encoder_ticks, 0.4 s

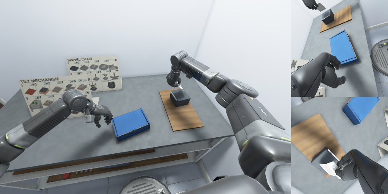R joints 74 38 -68 62 63 -85 -82, 602 -386 962, 28 -67 -69, -3 71 -70, 0, tips 15 39 124, 21 51 124, 4 49 125, -13 47 122, -28 49 109. L joints 57 39 -63 101 69 -77 -10, 439 128 908, -12 23 -97, -42 87 26, 30, tips 15 -24 125, 21 -70 125, 4 -70 125, -12 -70 122, -28 -72 109. Torso joints 348. Base. Head -14 45. Camera 77 -20 1442, 68 -17 -71, -24 -97 0
2888,2485,1279,2749,2763,1084,1115,0,15,39,124,21,51,124,4,49,125,-13,47,122,-28,49,109,2696,2489,1326,3200,2836,1174,1934,30,15,-24,125,21,-70,125,4,-70,125,-12,-70,122,-28,-72,109,348,0,0,2048,1889,2559

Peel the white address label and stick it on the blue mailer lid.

2903,2519,1303,2825,2791,1068,1321,0,16,51,119,20,45,122,4,45,123,-13,46,122,-28,49,109,2697,2489,1327,3201,2837,1173,1934,30,15,-24,125,21,-70,125,4,-70,126,-12,-70,122,-28,-72,109,347,0,0,2048,1889,2559
